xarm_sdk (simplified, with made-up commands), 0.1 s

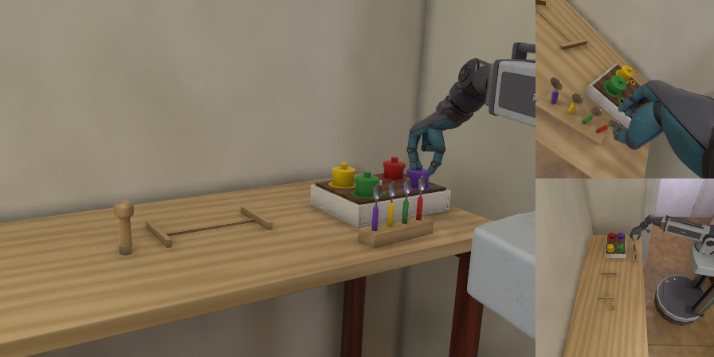R 641 -50 155, 1 0 -100, 96 28 1, 28, tips 15 26 122, 24 69 123, 7 69 123, -8 32 78, -19 32 70. Base. Camera -462 670 464, 92 -30 -26, -31 -95 2
arm.set_servo_cartesian([640.6, -49.6, 154.6, 179.4, 0.0, 106.1])
arm.set_gripper_position(255)
arm.move_thumb(14.8, 26.3, 121.8)
arm.move_index(23.8, 69.1, 123.2)
arm.move_middle(6.7, 69.4, 122.8)
arm.move_ring(-8.5, 31.6, 77.7)
arm.move_little(-18.7, 32.4, 70.2)
base.move(0.0, 0.0, 0.0)

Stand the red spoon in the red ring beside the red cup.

arm.set_servo_cartesian([640.7, -49.3, 147.7, 179.4, -0.1, 106.0])
arm.set_gripper_position(254)
arm.move_thumb(14.9, 25.8, 121.8)
arm.move_index(23.8, 68.6, 122.5)
arm.move_middle(6.8, 69.5, 122.8)
arm.move_ring(-8.5, 31.6, 77.4)
arm.move_little(-18.2, 32.0, 69.8)
